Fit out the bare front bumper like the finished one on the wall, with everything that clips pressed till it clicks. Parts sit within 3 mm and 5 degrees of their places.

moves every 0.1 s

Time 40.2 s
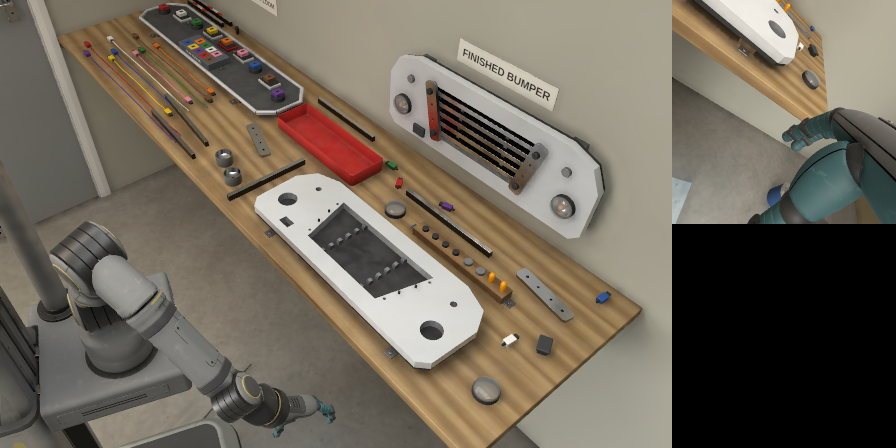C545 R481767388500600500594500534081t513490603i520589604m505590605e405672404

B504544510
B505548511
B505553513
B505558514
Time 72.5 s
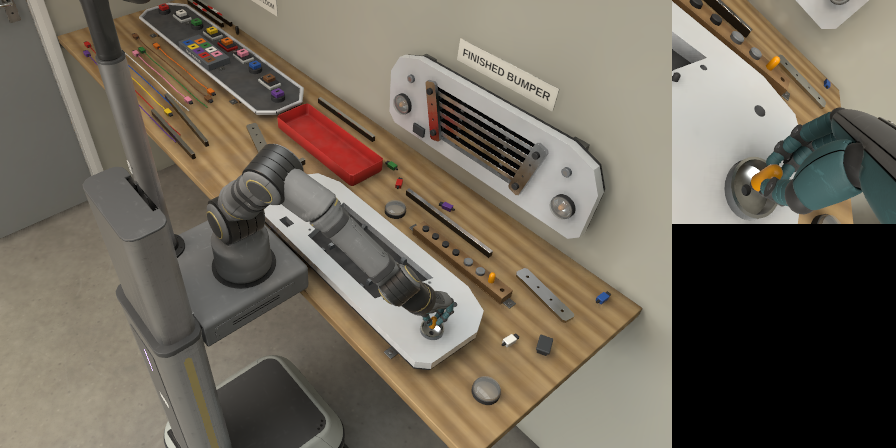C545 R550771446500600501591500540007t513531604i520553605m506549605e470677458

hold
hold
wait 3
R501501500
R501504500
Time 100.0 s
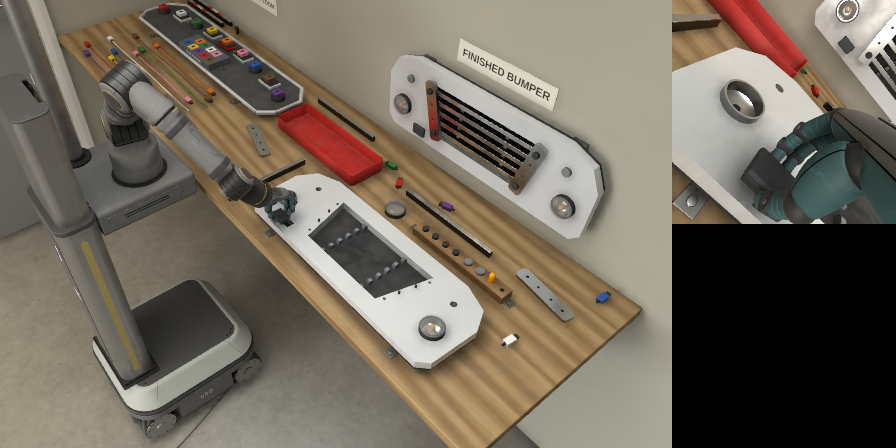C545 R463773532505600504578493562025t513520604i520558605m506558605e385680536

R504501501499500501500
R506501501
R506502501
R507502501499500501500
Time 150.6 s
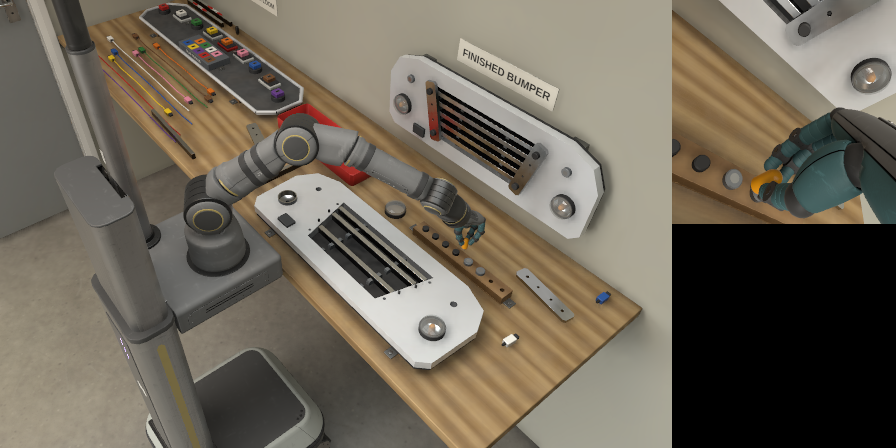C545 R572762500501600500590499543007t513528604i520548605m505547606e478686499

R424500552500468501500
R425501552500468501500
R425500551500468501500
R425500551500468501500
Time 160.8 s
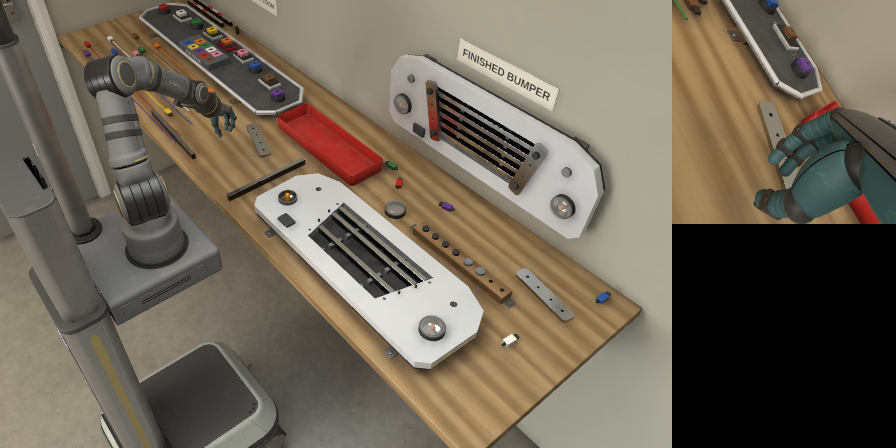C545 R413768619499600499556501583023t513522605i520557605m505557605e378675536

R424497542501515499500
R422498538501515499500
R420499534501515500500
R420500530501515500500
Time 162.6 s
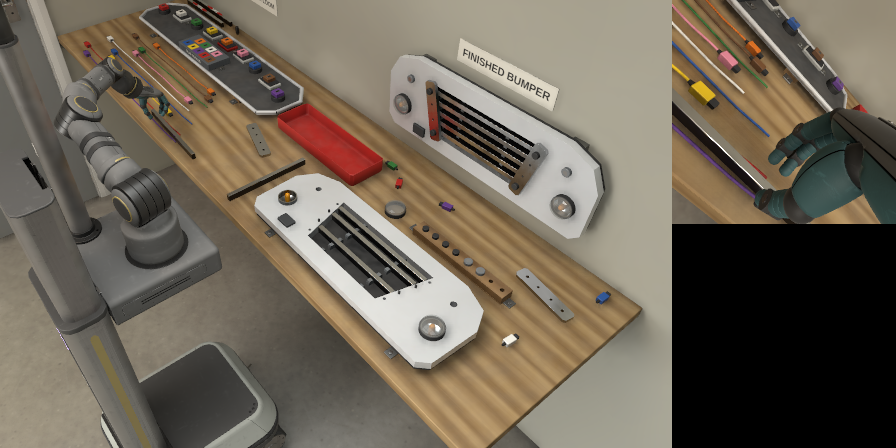C545 R361770642500600500580500560023t513522605i520557605m505557605e348708547

R525533509
R524537508500501500500
R520537507
R512532504
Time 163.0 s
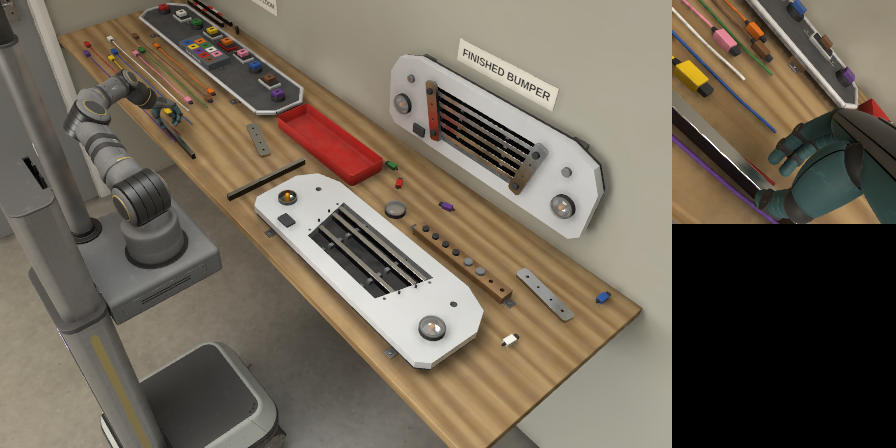C545 R368782645500600499581500559023t513522605i520557605m505557605e350713551

R507525501
R502515500
hold
hold
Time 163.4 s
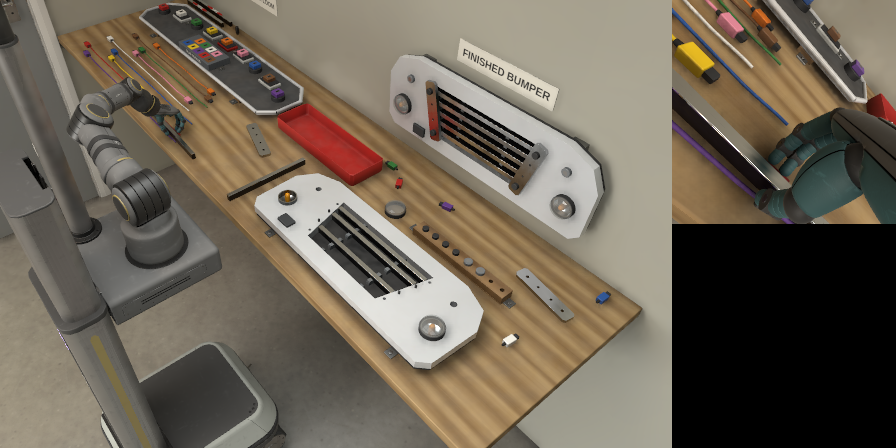C545 R369787645500600500581500559023t513522605i520557605m505557605e351717552

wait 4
R502499499
hold
hold
hold
Rt500504500i500496500m500497500
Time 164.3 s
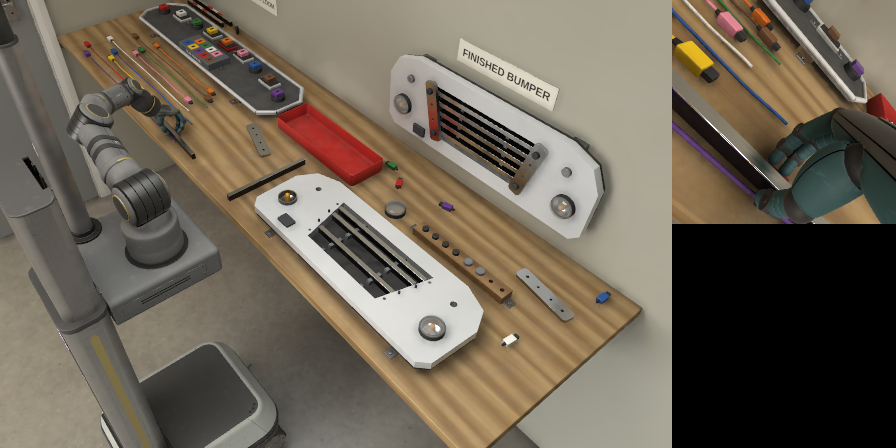C545 R369787645500600500581500559023t513522605i520557605m505557605e351717552

Rt500505500i500495500m500495500
Rt500505500i500494500
Rt500505500i500494500m500495500
Rt500505500i500494500m500495500
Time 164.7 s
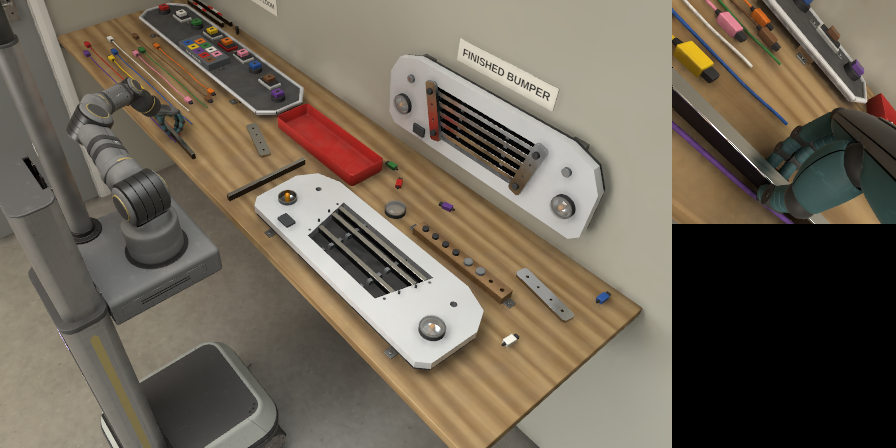C545 R369787645500600500581500559013t513526605i520551606m505552605e351717552

Rt500505500i500494500m500495500
Rt500500499i500499500m500495500
Rt500505498i499497499m500498499
Rt501511497i498495498m500497498
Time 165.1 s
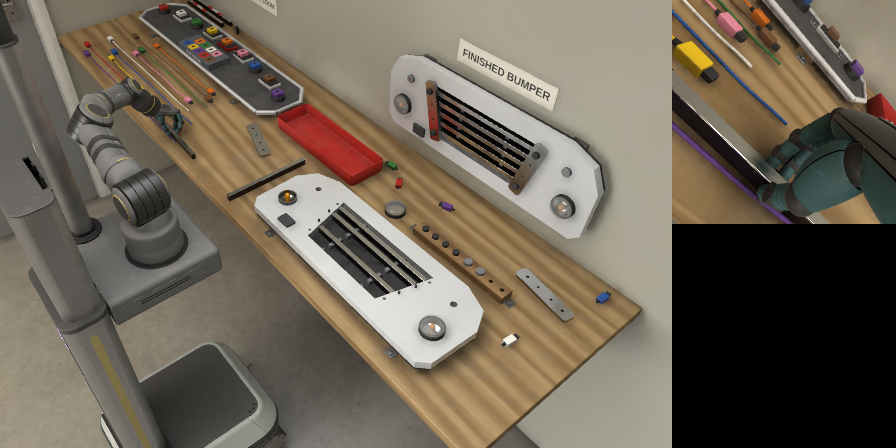C545 R369787645500600500581500559009t513526605i520549606m505548606e351717552

Rt502517495i498493497m500495497
R501497499m500495497
R501487499i499492497m500493497
R502472499
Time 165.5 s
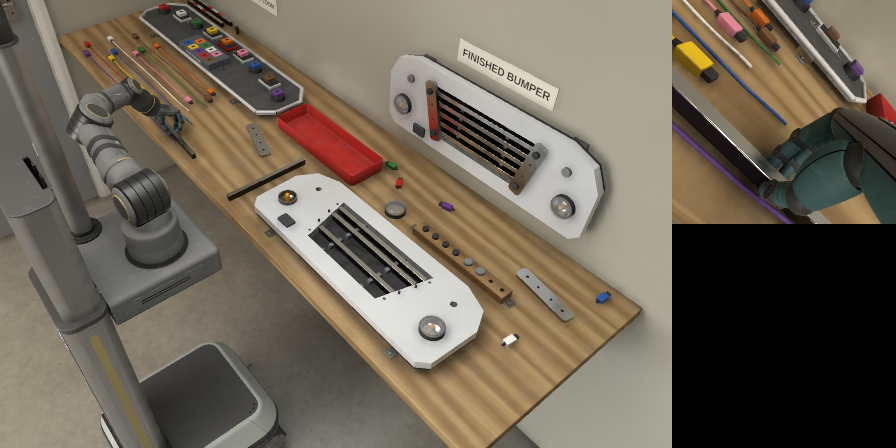C545 R369787645500600500581500559007t513529605i520549606m505549605e351716552

R505452498e499477492
R512440494
R531445484
R552460472500499500500
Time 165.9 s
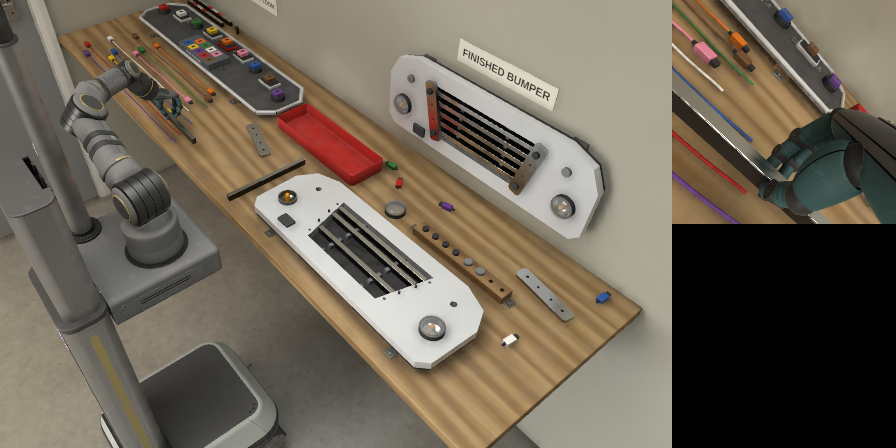C545 R372770643500600500581500559007t513529605i521548606m506549606e351707549

R569478463
R576490458
R578497456
R579499454
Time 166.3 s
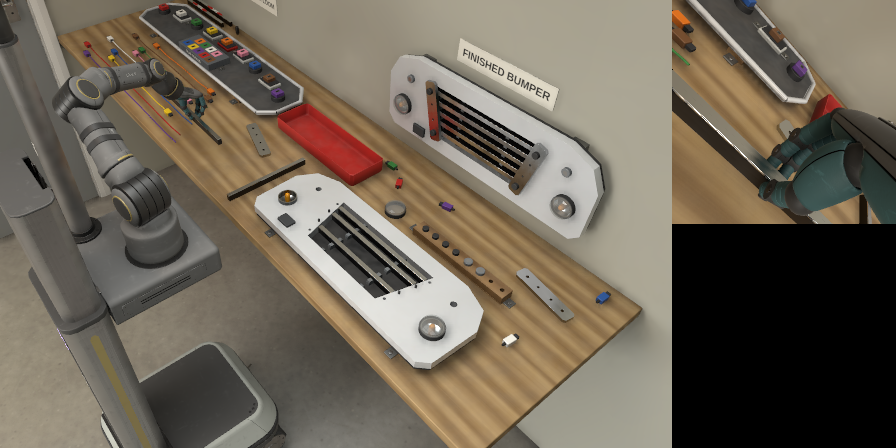C545 R395765631500600500580500560007t513529605i521548606m506549606e354692542

R578500452
R577500450
R575500448
R574500447500499500500
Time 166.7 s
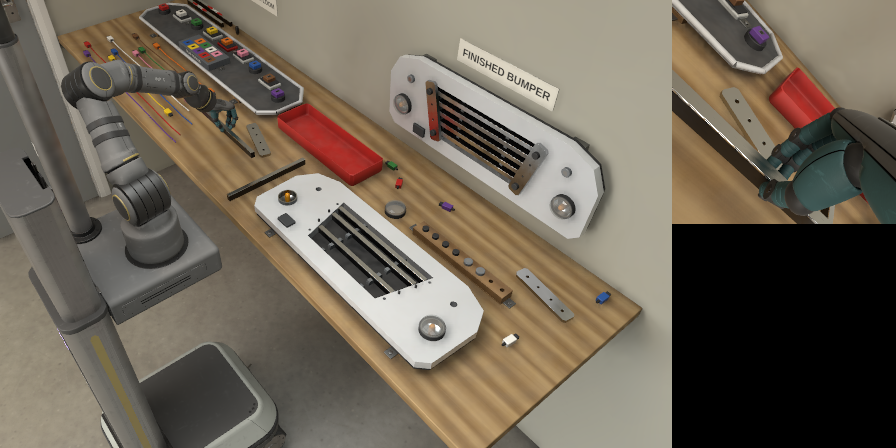C545 R420765615500600500580500560007t513529605i521548606m506549606e365681538

R572500446
R571499444
R570499443
R568499442
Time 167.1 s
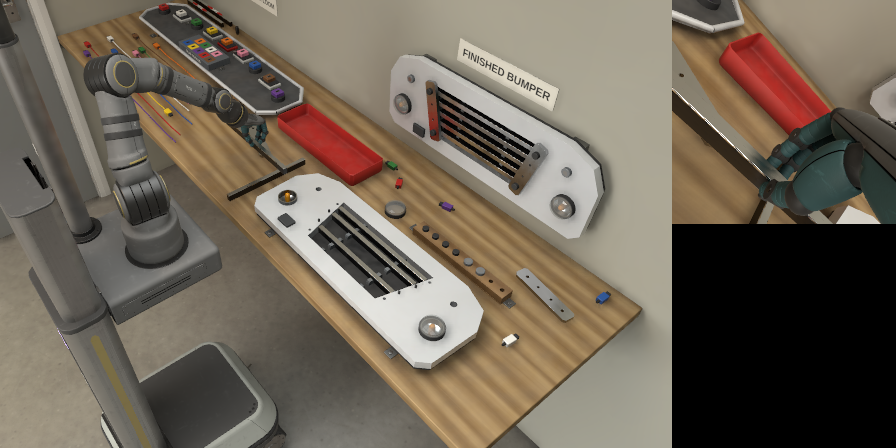C545 R444765597500600500579500561007t513529605i521548606m506549606e382672532

R565499443
R561499444e547490470
R558499444e541494471
R556498444500500499500e536497472
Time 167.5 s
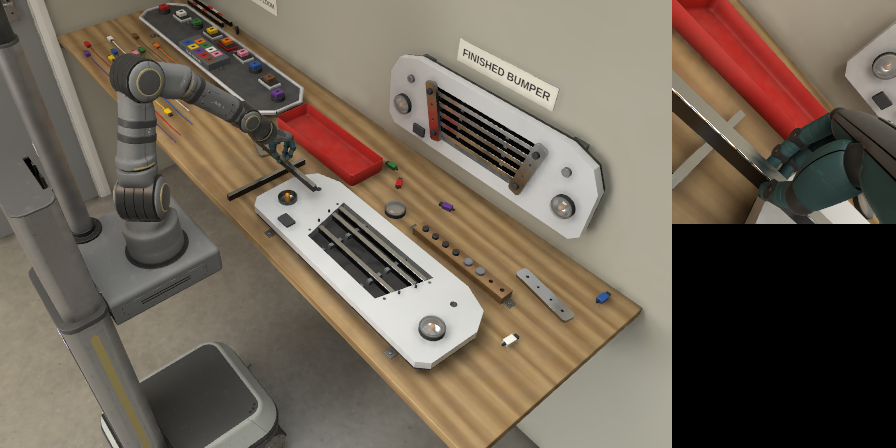C545 R463765579499600500579500561007t513529605i521548606m506549606e398668523

R555498442e533499474
R556499439e531501476
R557499436500499500500e531504477
R558499433e531506480
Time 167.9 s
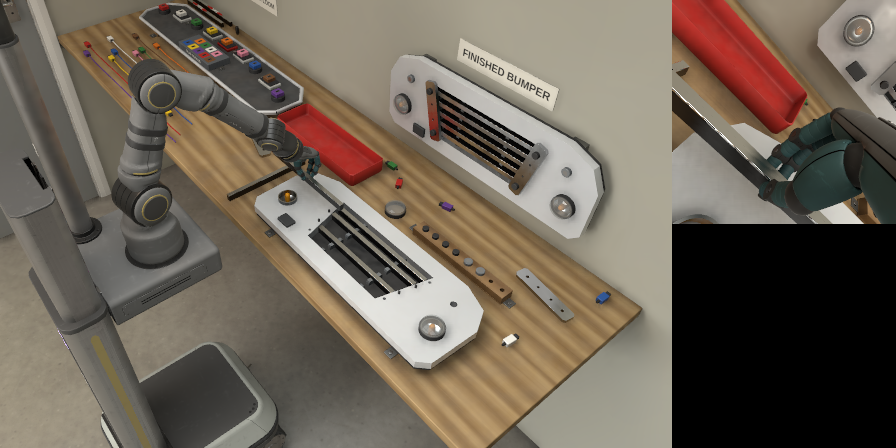C545 R481765560500600500579500561007t513529605i521548606m506549606e409668515

R558499429e531508482
R556499427e532511484
R555500426500499499500e533513485
R553500425
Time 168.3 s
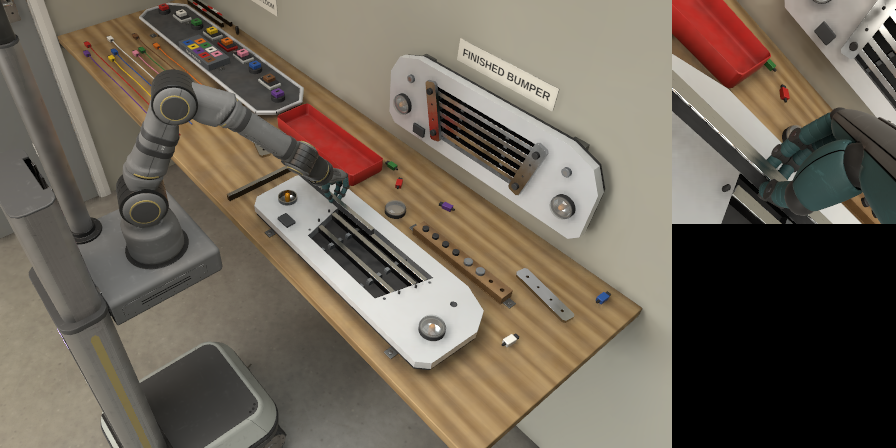C545 R499765537499600500579500562007t513529605i521548606m506549606e419671509

R550500426
R546501430
R539506441
R526514460
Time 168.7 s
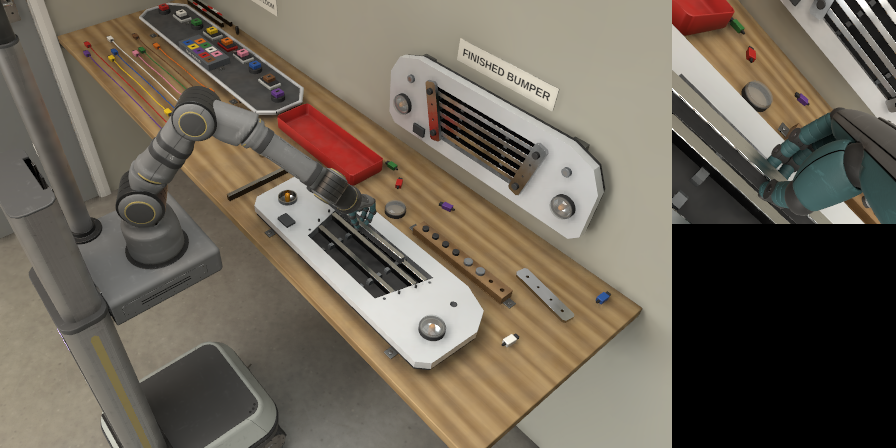C545 R515765514500600500578500562007t513529605i521548606m506549606e430677504

R513519479
hold
R501507498
hold
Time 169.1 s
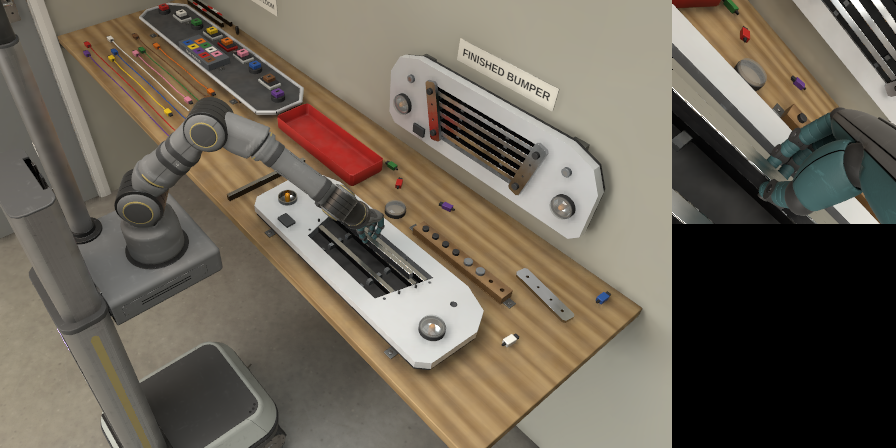C545 R518770508500600500578500562007t513529605i521548606m506549606e435681501

Rt503515495i498493498m499492496
hold
hold
hold
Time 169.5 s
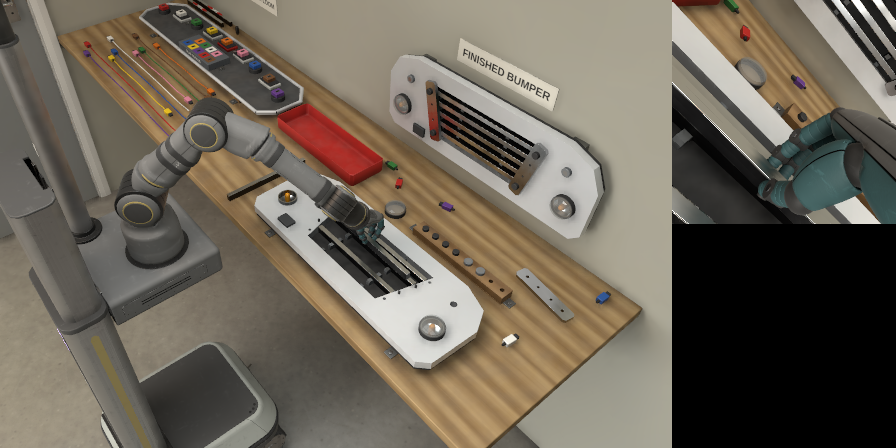C545 R518770508500600500578500562007t514529605i520549606m506548605e435681501

R500500501
hold
hold
R500500501500499500500
